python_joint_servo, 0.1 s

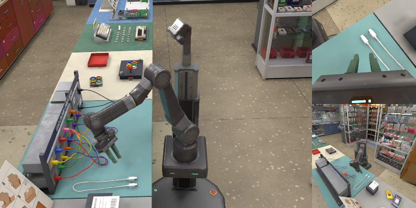R joints 54 30 73 27 93 -122, 359 -335 101, 21 48 -85, 91 -41 0, 28. Torso joints 315. Base. Camera 1596 -13 1228, -83 -8 -54, -8 100 -3
arm.servo_j([0.937, 0.524, 1.280, 0.470, 1.627, -2.128])
arm.gripper.move(0.028)
torso.move(0.315)
base.move(0.000, 0.000, 0.000)

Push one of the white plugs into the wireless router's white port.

arm.servo_j([0.812, 0.586, 1.217, 0.453, 1.663, -2.204])
